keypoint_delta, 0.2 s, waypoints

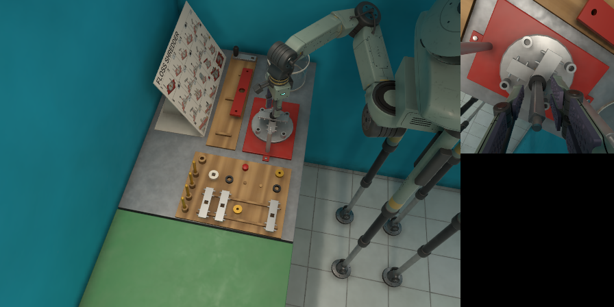R 155 1090 883, 0 100 0, -31 0 95, 36. Base. Camera 2009, 0 84 54, 100 0 0

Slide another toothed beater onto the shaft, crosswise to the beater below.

R500446499500500500500500500
